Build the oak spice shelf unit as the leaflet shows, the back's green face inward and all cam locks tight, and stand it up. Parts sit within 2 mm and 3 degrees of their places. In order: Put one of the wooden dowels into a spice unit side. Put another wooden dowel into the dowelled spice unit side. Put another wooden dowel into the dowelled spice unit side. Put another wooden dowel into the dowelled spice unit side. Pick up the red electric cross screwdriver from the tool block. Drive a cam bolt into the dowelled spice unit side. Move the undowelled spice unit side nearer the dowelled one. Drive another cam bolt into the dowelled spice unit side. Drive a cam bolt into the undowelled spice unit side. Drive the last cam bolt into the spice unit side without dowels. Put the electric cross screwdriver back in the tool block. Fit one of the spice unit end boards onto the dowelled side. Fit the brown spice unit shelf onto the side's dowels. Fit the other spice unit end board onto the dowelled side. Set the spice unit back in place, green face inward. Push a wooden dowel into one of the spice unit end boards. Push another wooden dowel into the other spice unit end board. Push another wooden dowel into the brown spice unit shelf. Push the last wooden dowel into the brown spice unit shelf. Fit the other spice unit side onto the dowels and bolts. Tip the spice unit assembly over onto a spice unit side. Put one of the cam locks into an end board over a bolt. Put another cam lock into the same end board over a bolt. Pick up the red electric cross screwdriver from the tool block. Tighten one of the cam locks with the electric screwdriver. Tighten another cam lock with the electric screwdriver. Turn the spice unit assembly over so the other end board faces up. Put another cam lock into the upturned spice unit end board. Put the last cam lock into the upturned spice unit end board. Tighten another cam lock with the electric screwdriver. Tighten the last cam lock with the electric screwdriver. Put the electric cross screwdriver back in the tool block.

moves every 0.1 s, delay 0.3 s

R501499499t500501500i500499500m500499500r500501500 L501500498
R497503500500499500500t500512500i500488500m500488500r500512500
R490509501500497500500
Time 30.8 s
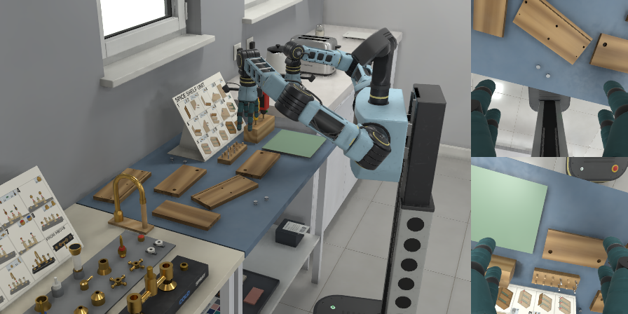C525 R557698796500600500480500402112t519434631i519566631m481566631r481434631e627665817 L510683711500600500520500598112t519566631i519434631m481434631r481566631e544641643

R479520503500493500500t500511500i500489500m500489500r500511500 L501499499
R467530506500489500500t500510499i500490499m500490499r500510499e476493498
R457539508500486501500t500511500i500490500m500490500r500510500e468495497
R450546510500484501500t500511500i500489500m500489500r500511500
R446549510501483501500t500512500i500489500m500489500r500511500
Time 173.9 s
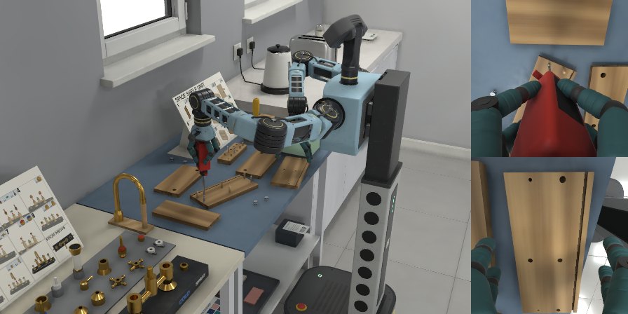C525 R559745768500600500595500469112t519434631i519566631m481566631r481434631e571669840 L471713696499600502410498543015t521515628i519484629m481485629r481519630e526668642

hold
hold
hold
hold
hold
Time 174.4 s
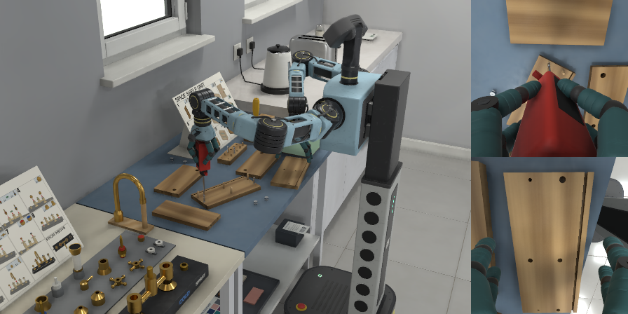C525 R559744768500600500595500469112t519434631i519566631m481566631r481434631e571669840 L471713696499600503410498543015t521515628i519484629m481485629r481519630e526668642

hold
hold
hold
hold
L501509499
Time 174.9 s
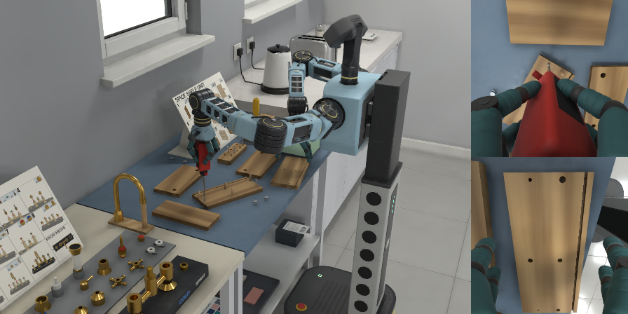C525 R559744768500600500595500469112t519434631i519566631m481566631r481434631e571669840 L471713696499600503410498543015t521515628i519484629m481485629r481519630e526668642

L501506499
L500500499
L500493499
L500483500
L503475503
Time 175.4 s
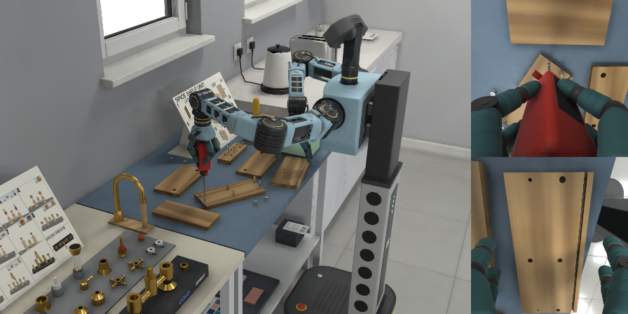C525 R559744768500600500595500469112t519434631i519566631m481566631r481434631e571669840 L471713696500600502410499543015t521515628i519484629m481485629r481519630e526668642

L505472509e497486506
L508477520e493486510
L511484534e489482516
L514491549
L518493560
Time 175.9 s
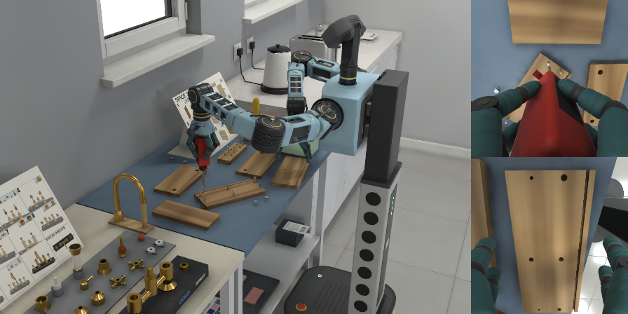C525 R558744767500600500595500469112t519434631i519566631m481566631r481434631e571669840 L471707696500600503410499545016t521516629i519484629m481484629r481519630e525666643

L520494566
L521493569
L521494570
L521494570e482480550
L521494571e485481553
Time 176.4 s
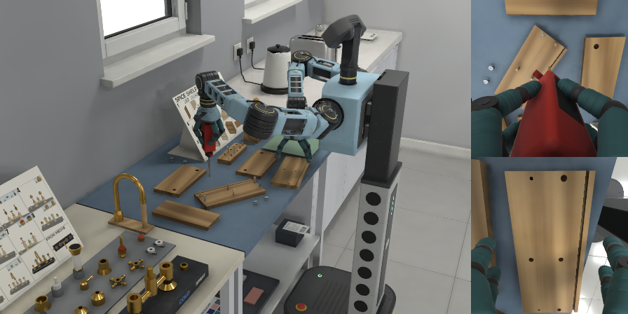C525 R558744768500600500595500469112t519434631i519566631m481566631r481434631e571669840 L476702716500600501411499545016t521516629i519484629m481484629r481519630e519658652

L521494571e488483557
L522494571e491487559
L522494571e494490561
L522493571e498492563
L521494570e503495565
